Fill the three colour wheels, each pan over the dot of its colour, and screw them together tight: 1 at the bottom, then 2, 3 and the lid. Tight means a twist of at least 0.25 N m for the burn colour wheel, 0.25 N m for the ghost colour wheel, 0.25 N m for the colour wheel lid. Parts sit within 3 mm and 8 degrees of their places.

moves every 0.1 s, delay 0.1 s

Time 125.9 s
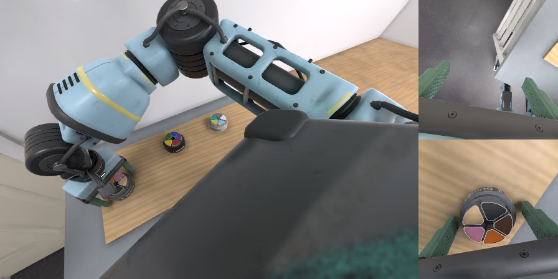C555 R438606280499600500461500408096e499524320 L408566213500600500569500572110e406507136 E454554

hold
hold
hold
hold
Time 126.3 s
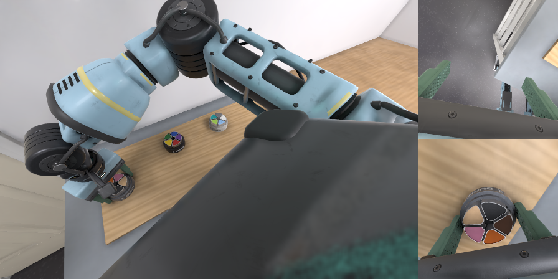C555 R438606280499600500461500408077e499524320 L408566213500600500569500572110e406507136 E454554

hold
R500487500e502490499
R500472500e505483500
R500459500e507478500
R500456500e508476499
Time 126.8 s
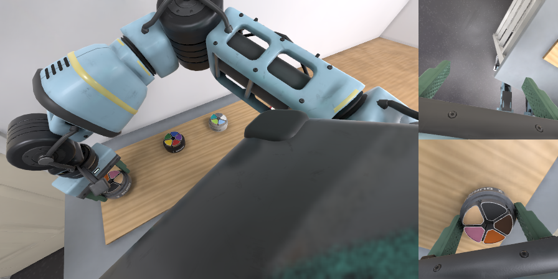C555 R438598280499600500461500408077e500520320 L408565213500600500569500572110e406507136 E454554

R501466502500496500500
R503481504500490499500
R506492508499480499500
R510498512500470500500
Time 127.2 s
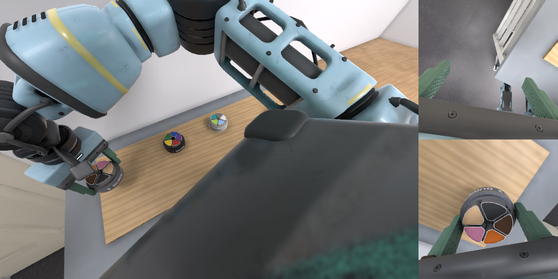C555 R439586282500600500471500404077e503513320 L408566213500600500569500572110e406507136 E454554

R513501515500461500500
R515500517500455500500
R516500518500452499500
R515500519500451499500e518506516
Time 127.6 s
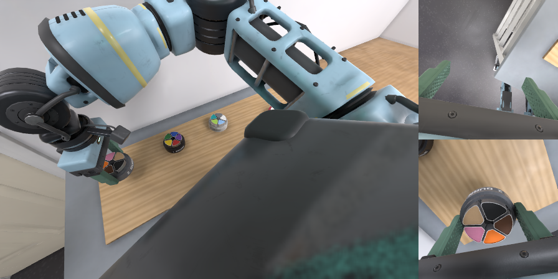C555 R445586288499600500531500405077e509516327 L408566213500600500569500572110e406507136 E454554

R515500519500451499500e517505514
R516500519499451500500e519507515
R516500519499451500500e521506515
R516500519500451500500
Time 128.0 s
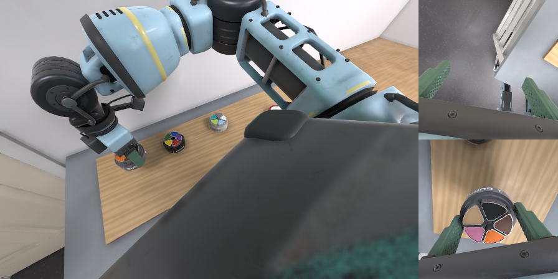C555 R452586297500600499587500451077e517519334 L408566213500600500569500572110e406507136 E454554

R516500519500451500500
R516500519500451499500
R515500519500450500500e519506510
R515500519500450500500e519504509
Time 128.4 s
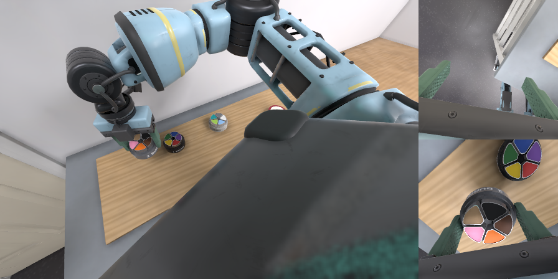C555 R459586306500600500595500532077e528523340 L408565213500600500569500572110e406507136 E454554

R516500519500451500500e520506509
R515500519500451500500e520504508
R516502519500451499500
R515500518500452500500
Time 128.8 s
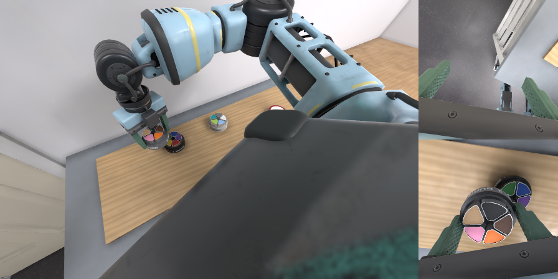C555 R466586315500600500548500588077e537525344 L408566213500600500569500572110e406507136 E454554

R513502516500458500500
R511503513500465500500
R508503509500476500500
R504501505500485500500
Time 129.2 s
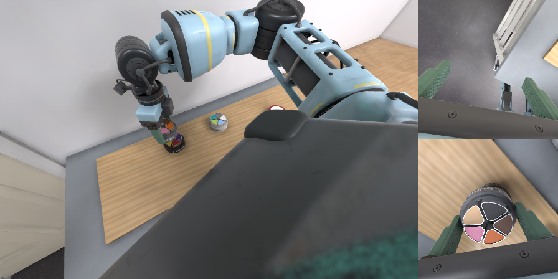C555 R470587320500600500501500600077e542528346 L408566213500600500569500572110e406507136 E454554

R502500502500493500500
hold
R500500500
hold
R500501500
R503507501500499500500e502499501
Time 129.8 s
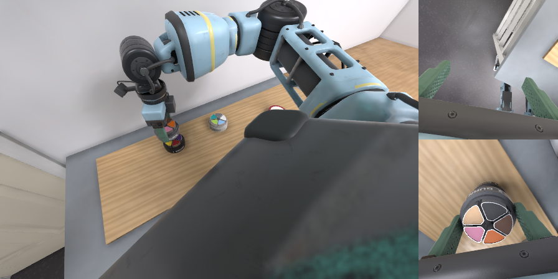C555 R471588321500600500492500600077e544529347 L408566213500600500569500572110e406507136 E454554

R505514501
R504517501
R503518500
R502516500
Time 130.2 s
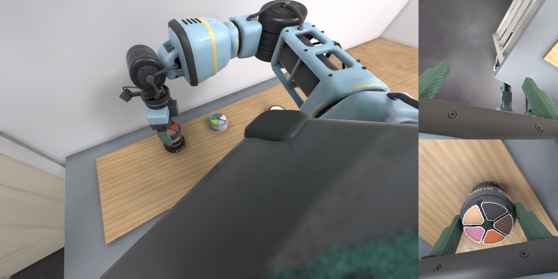C555 R472592321500600500491500600077e545530347 L408565213500600500569500572110e406507136 E454554

R501512500500499500500
R501508500
R500505500500500500500
hold
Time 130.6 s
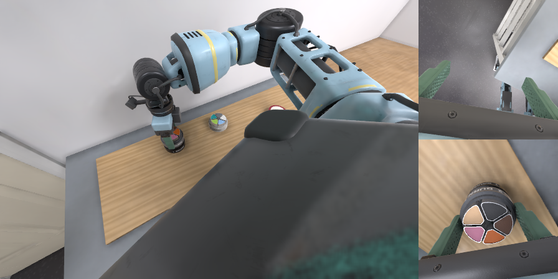C555 R473598321500600500490500600077e545533347 L408565213500600500569500572110e406507136 E454554

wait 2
R500500500
R500501500
R500503500
R500504500
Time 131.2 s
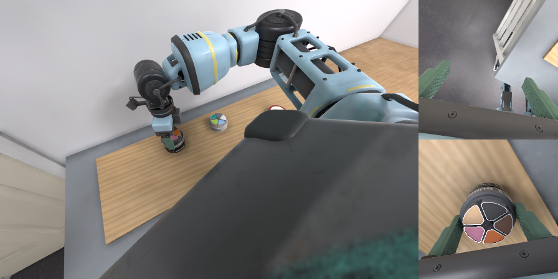C555 R473599321500600500490500600077e545533347 L408566213500600500569500572110e406507136 E454554

R500503500
hold
hold
R500503500500509500500
R500504500500524500500
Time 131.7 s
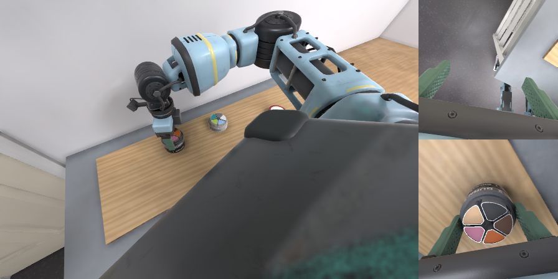C555 R473600321500600500491500600077e545534347 L408566213500600500569500572110e406507136 E454554

R500506500500535500500
R500506500500540500500
R500507500500540500500
R500507500500539500500
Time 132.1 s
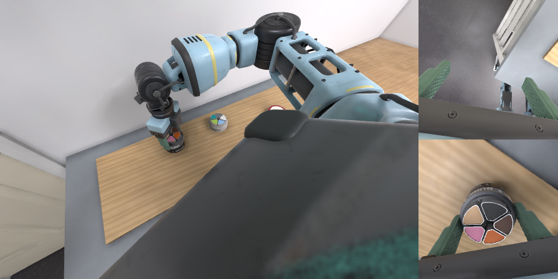C555 R473600321500600500535500594077e545535348 L408566213500600500569500572110e406507136 E454554

R501507500500540500500
R501507500500540500500
R500507500500540500500
R500506500500540500500
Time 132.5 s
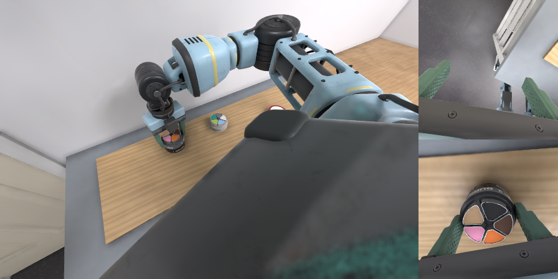C555 R473600321499600500581501558077e545536348 L408566213500600500569500572110e406507136 E454554

R501507500500539500500
R501507500500539500500
R501507500500540499500
R501507500500540500500
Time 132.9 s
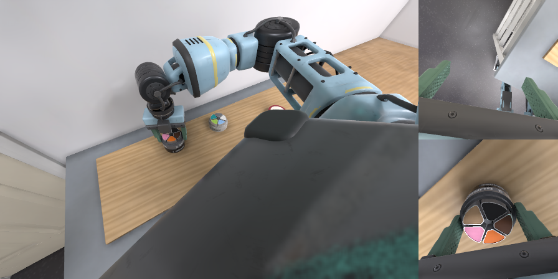C555 R473600321499600500600501504077e545537348 L408566213500600500569500572110e406507136 E454554

R501507500500540500500
R501507500500540499500
R501507500500540499500
R501507500500540499500
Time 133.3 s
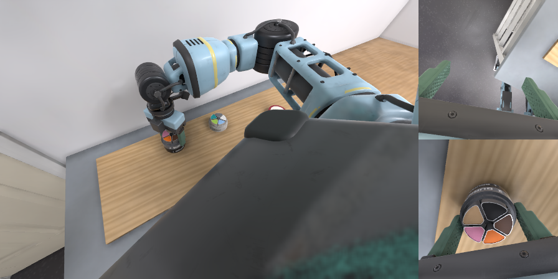C555 R473600321499600500585501447077e545538348 L408566213500600500569500572110e406507136 E454554

R501508500500539499500
R501508500500539499500
R501507500500540499500
R501507500500540499500
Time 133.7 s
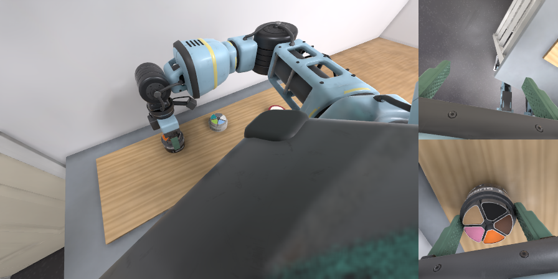C555 R473600321499600500541500409077e545539348 L408566213500600500569500572110e406507136 E454554

R501507500500540499500
R501507500500540499500
R501508500500540499500
R501508500500540499500
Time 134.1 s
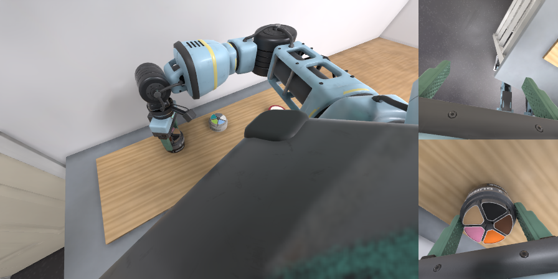C555 R473600321499600500484500401077e545540348 L408566213500600500569500572110e406507136 E454554

R501507500500539499500
R501507500500539499500
R501507500500540499500
R501507500500540499500
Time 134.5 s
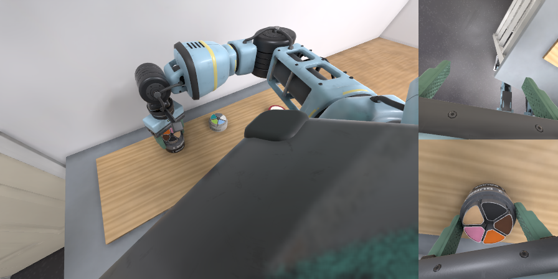C555 R473601322499600500432500427077e545541348 L408566213500600500569500572110e406507136 E454554

R501507500500540499500
R501507500500540499500
R501507500500539500500
R501507500500540500500
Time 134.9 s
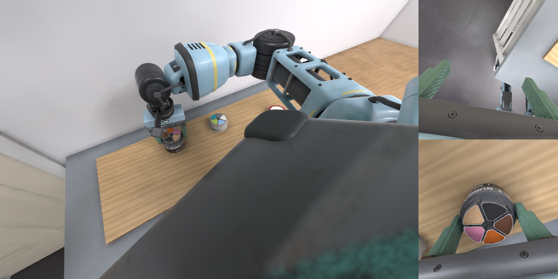C555 R473601322499600500403499477077e545542348 L408565213500600500569500572110e406507136 E454554

R501508499500540499500
R501507499500540499500
R501507499500540500500
R501508500500539500500
